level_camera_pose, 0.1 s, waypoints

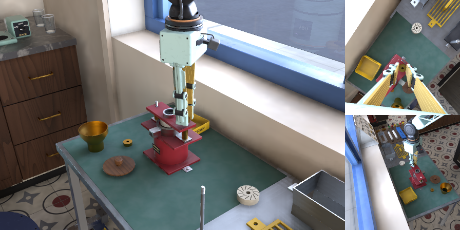R 23 492 876, 0 100 0, -39 0 -92, 27. Base. Camera 677, -1 49 87, 100 2 0
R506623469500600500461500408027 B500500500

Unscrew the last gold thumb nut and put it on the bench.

R506618469500600500459500409000
